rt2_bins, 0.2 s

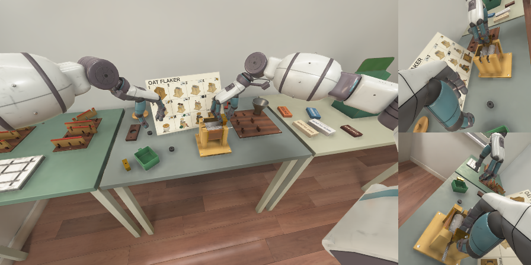R 649 -434 156, 1 0 -100, 38 92 0, 15, tips 22 37 153, 30 72 155, 6 74 154. L 740 -129 193, 0 0 -100, -33 95 0, 48, tips 21 -24 153, 30 -92 155, 6 -92 154. Base. Head -30 41. Camera 210 -43 566, 65 -38 -66, -51 -86 0

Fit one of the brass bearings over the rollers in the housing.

0 128 128 119 128 128 128 253 128 128 128 128 128 128 128 128 128 128 128 128 128 128 128 153 128 128 128 128 128 128 128 128 128 128 128 128 128 128
